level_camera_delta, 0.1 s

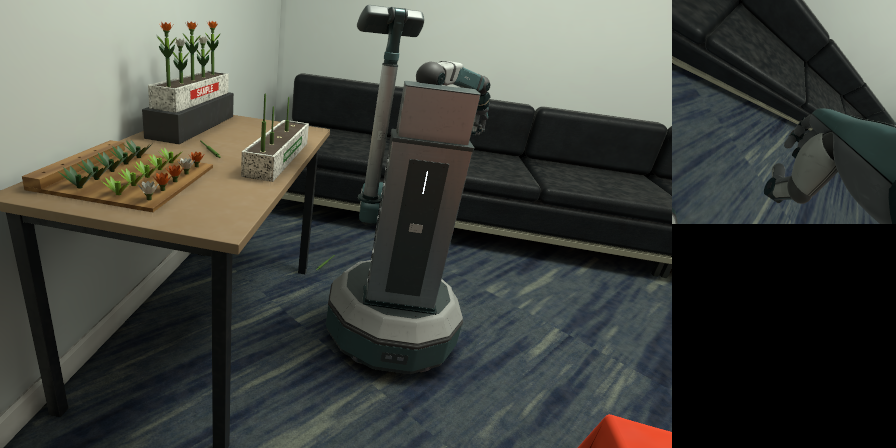R 662 447 1977, 1 99 -16, 59 13 80, 17, tips 17 24 106, 17 70 108, 6 44 74. Base. Camera 1281, 5 43 90, 99 -11 0

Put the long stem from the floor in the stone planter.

R500521500500500500500t500500500i500501500m500500500 B500500500
